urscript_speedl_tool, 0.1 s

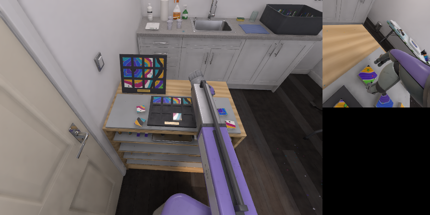R 302 682 678, 0 100 1, 98 0 20, 62, tips 15 9 122, 24 86 123, 6 86 123, -9 31 78, -18 32 70. Base. Camera 751, 0 76 65, 100 0 0

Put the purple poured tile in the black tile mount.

speedl(in_tool([-0.001, 0.001, 0.021, -0.03, 0.00, 0.55]), a=5)
rq_move(82)
set_thumb([0.000, 0.000, 0.000])
set_index([0.000, 0.000, 0.000])
set_middle([0.000, 0.000, 0.000])
set_ring([0.000, 0.000, 0.000])
set_little([0.000, 0.000, 0.000])
set_base([0.000, 0.000, 0.00])
